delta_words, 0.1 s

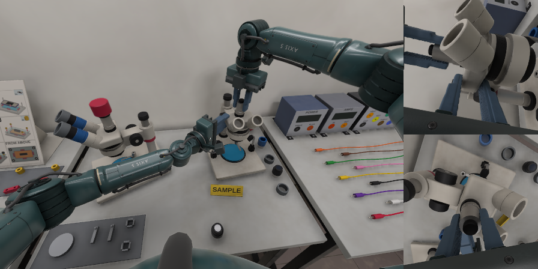R 130 300 495, 0 100 2, 74 1 -68, 26. L 81 353 481, 68 -2 73, 0 100 2, 26. Base. Camera 1302, 0 65 76, 100 0 0

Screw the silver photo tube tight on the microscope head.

R cw 28 tipleft 1 close 26 L right 0 tipaway 0 close 26 B500500500
